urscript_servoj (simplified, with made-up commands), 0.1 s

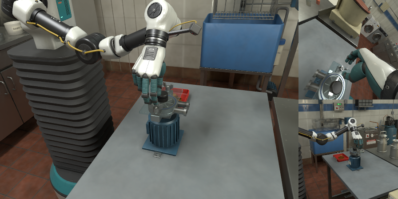R joints 60 4 55 -37 -109 78, 596 -374 225, 0 0 -100, -9 -100 0, 33, tips 15 22 124, 24 71 125, 7 71 125, -10 40 66, -21 39 60. Torso joints 340. Base. Camera 754 -887 552, -28 80 -53, 96 29 -6
servoj([1.0388, 0.0728, 0.9682, -0.6493, -1.9089, 1.3617])
rq_move(167)
set_thumb([0.015, 0.022, 0.124])
set_index([0.024, 0.071, 0.125])
set_middle([0.007, 0.071, 0.125])
set_ring([-0.010, 0.040, 0.066])
set_little([-0.021, 0.039, 0.060])
set_torso([0.340])
set_base([0.000, 0.000, 0.0000])

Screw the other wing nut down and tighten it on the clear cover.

servoj([0.9545, 0.0883, 1.1585, -0.5991, -1.8419, 1.0957])
rq_move(172)
set_thumb([0.015, 0.026, 0.124])
set_index([0.024, 0.070, 0.125])
set_middle([0.007, 0.070, 0.125])
set_base([0.000, 0.000, -0.0004])
